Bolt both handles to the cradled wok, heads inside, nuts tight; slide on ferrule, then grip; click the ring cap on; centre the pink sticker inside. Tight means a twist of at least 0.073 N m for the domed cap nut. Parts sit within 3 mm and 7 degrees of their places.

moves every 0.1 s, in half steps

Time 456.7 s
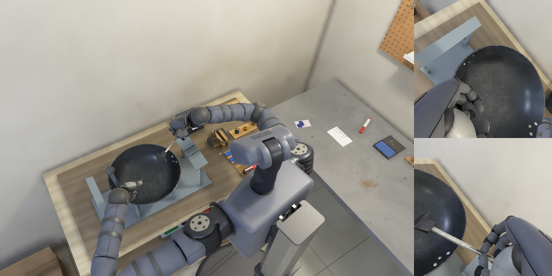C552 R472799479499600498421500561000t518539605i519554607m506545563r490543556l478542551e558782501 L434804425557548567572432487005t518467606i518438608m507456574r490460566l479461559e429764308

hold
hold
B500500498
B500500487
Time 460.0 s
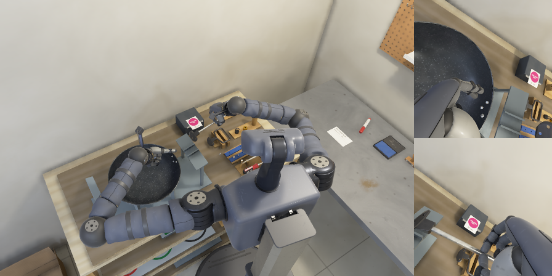C552 R512799501497600498447500585000t518539605i519554607m506545563r490543556l478542551e601782491 L459804463577548543563432462096t515512623i524394624m506394625r490460566l479461559e414764356

hold
hold
Rt504525481i506475478
Rt504523483i506476480
Rt503522484i505477481
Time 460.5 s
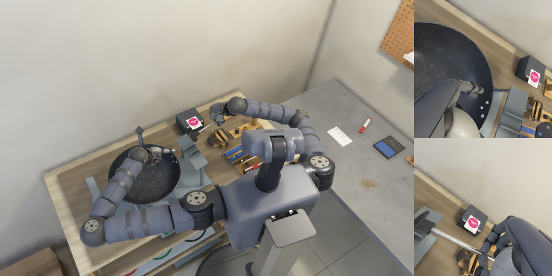C552 R512799501497600498447500585000t518538605i519553607m506545563r490543556l478542551e601782491 L459804463577548543563432463096t515512623i524394624m506394625r490460566l479461559e414764356

Rt503521485i505478483e501500498 Le500508500
Rt503520485i505479483
Rt503520486
Ri505480484e501500498 Le500510500
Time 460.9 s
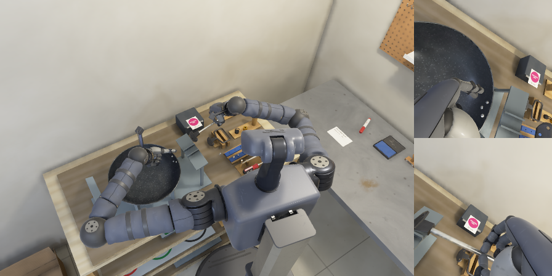C552 R512799501497600498447500585000t517538606i519553608m506545563r490543556l478542551e601782491 L458804463577548543563432462096t515512623i524394624m506394625r490460566l479461559e414765356

hold
Le502512501
Rt503519487
Re500498500 Le502516501
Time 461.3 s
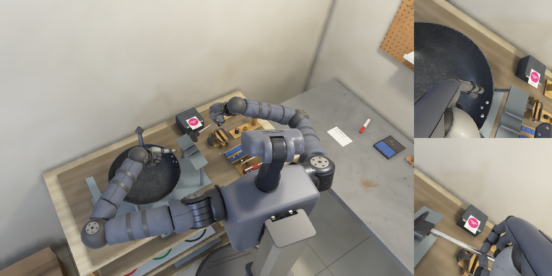C552 R512799501497600498447500585000t517538606i519553608m506545563r490543556l478542551e601782491 L458804463577548543563432462096t515512623i524394624m506394625r490460566l479461559e414767356

hold
Le503524499
Le503532499
Le504534502
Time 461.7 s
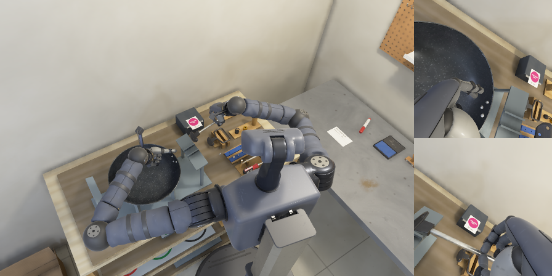C552 R512799500497600498447500585000t517538606i519553607m506545563r490543556l478542551e601782491 L459804463577548543563432463096t515512623i524394624m506394625r490460566l479461559e414772356

Le505544502
Lt500494501i500505501m500502500e508552506
R488504492501500498500 L502508501505502502500t500484502i500515502m500511500e508536497
R472514483503500493500 L501516503511504505500t499484501i500516501m500512500e505508489
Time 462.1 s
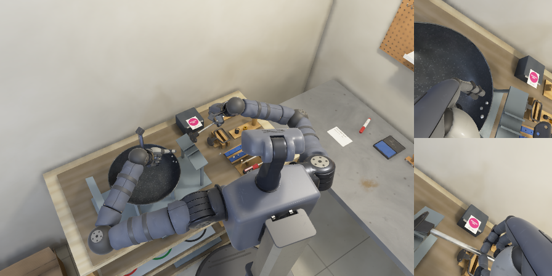C552 R511800500498600499447500585000t517538606i519553607m506545563r490543556l478542551e600782491 L459806463577547543563434460084t515502625i524404626m506400625r490460566l479461559e416781356

R453524472507500490500 L499526502519508506500t499487500i500512500m500512500e506498476
R438532463508498486500e427488496 L497534503526510510500t500489500i500510500m500512500e509504469
R441530465508498488500e434474496 L498540504530512511500t500485500i500512500m500512500e515522472
R457520474507500490500e449476497 L500540504530512511500t500484500i500512500m500512500e519536473
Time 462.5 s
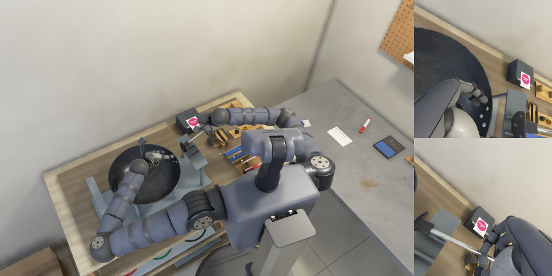C552 R499806493508600504447500585000t517538606i519553607m506545563r490543556l478542551e586779491 L458813464577544546564448443052t515485625i524420626m506416625r490460566l479461559e418782350

R478512486504500495500e473492497 L502540505529510513500i500512500m500512500
Re490498498 L502538505529510513500t500491500i500512500m500512500
R502500501 L502540505528512510500t500498500i500506500m500512500
L500540504528512510500t500498500i500505500m500505500
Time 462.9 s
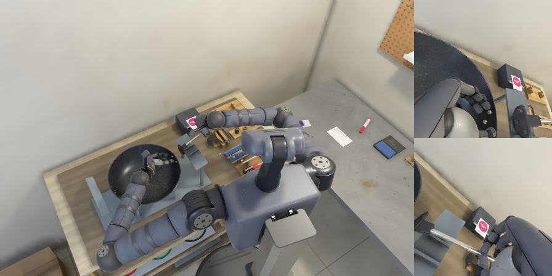C552 R498807492509599506447500585000t517538606i519553607m506545563r490543556l478542551e582778490 L459822465577541548562468428029t515476624i524432626m506431626r490460566l479461559e422791345

L498534504525508509500t501500500i500501500m500502500
L498526504518506508500t501492498i499506499m500503499r500500499
L499514502t500499500i500501500m500502500r499500500
L500504500504500502500t500493499i500504499m500504499r500500499
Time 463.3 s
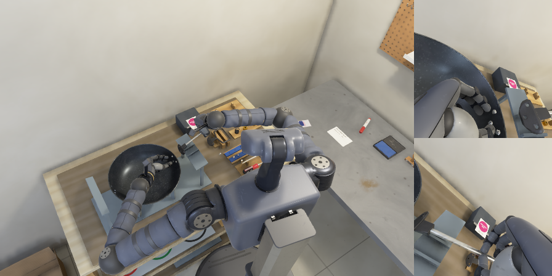C552 R498807492509599506447500584000t517538606i519553607m506545563r490543556l478542551e583778490 L458826466577539550560479423023t515472624i523435625m506433625r490460566l479461559e424794344

Lt499502501i500498500m500501500r500500501
Li500498500
hold
Lt500501500
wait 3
